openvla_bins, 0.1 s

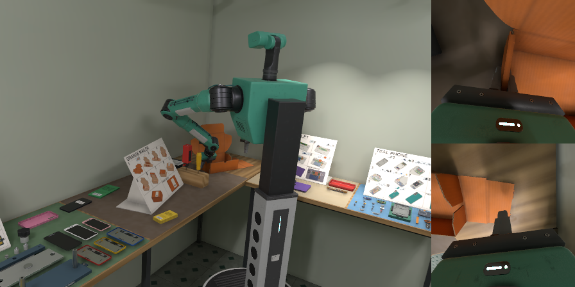R 213 56 2544, -11 96 25, 64 -12 76, 0. L -85 151 2362, -33 71 62, 82 -10 56, 9. Base. Camera 801, 7 -96 -26

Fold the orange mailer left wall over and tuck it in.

128 134 134 126 137 130 0 126 130 121 128 122 127 0 128 128 128
